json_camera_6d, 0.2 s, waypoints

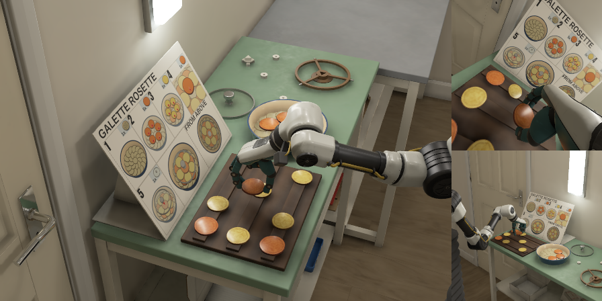R 64 80 1430, 1 78 63, -93 -22 29, 47, tips 15 16 124, 23 78 125, 6 78 125, -10 42 56, -22 42 51. Base. Camera 1033, 0 -78 -63
{"arm": {"position": [0.064, 0.080, 1.430], "rotation": [-0.370, 0.585, -0.722, -0.929, -0.224, 0.294], "gripper": 0.047, "thumb": [0.015, 0.016, 0.124], "index": [0.023, 0.078, 0.125], "middle": [0.006, 0.078, 0.125], "ring": [-0.010, 0.042, 0.056], "little": [-0.022, 0.042, 0.051]}, "base": [0.000, 0.000, 0.000]}

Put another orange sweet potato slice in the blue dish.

{"arm": {"position": [0.078, 0.048, 1.466], "rotation": [-0.370, 0.584, -0.723, -0.929, -0.223, 0.295], "gripper": 0.032, "thumb": [0.016, 0.027, 0.122], "index": [0.023, 0.072, 0.124], "middle": [0.007, 0.073, 0.124], "ring": [-0.010, 0.043, 0.056], "little": [-0.021, 0.042, 0.052]}, "base": [0.000, 0.000, 0.001]}
